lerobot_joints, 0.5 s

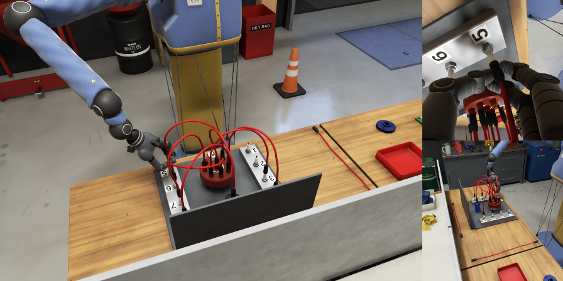R joints 97 60 -122 100 -45 26 -19, 707 -340 117, -6 54 -84, -87 38 31, 0, tips 0 -8 173, 15 19 180, -15 1 173. Torso joints 839. Base. Camera 1593 -407 1003, -72 20 -67, 30 95 -4
{"j1.pos": 96.9, "j2.pos": 60.1, "j3.pos": -122.2, "j4.pos": 99.8, "j5.pos": -45.0, "j6.pos": 26.1, "j7.pos": -19.2, "grip.pos": 0, "thumb_x.pos": 0.0, "thumb_y.pos": -8.2, "thumb_z.pos": 173.5, "index_x.pos": 15.2, "index_y.pos": 19.1, "index_z.pos": 179.5, "middle_x.pos": -15.2, "middle_y.pos": 0.5, "middle_z.pos": 173.4, "t1.pos": 839.0, "forward.pos": 0.0, "left.pos": 0.0, "turn_left.pos": 0.0}

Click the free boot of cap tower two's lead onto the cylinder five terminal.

{"j1.pos": 97.0, "j2.pos": 60.4, "j3.pos": -122.0, "j4.pos": 100.2, "j5.pos": -45.1, "j6.pos": 25.8, "j7.pos": -19.1, "grip.pos": 0, "thumb_x.pos": 0.0, "thumb_y.pos": 20.0, "thumb_z.pos": 156.3, "index_x.pos": 15.2, "index_y.pos": -15.9, "index_z.pos": 162.5, "middle_x.pos": -15.2, "middle_y.pos": -15.7, "middle_z.pos": 164.1, "t1.pos": 838.3, "forward.pos": 0.0, "left.pos": 0.0, "turn_left.pos": 0.0}
